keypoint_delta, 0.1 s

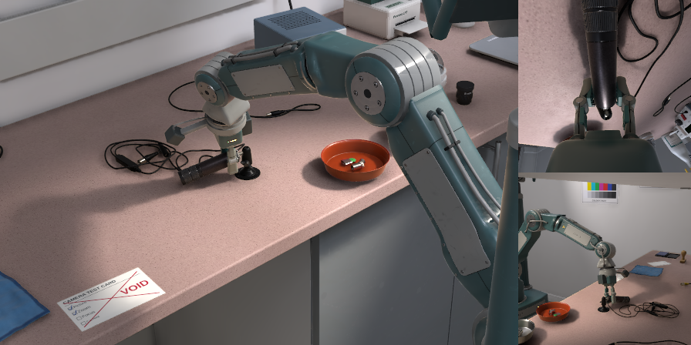R -80 753 1338, 0 94 34, -34 -32 88, 24. Camera 1747, -2 50 86, 100 4 0

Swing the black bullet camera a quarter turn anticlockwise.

R501509498496496509501502492
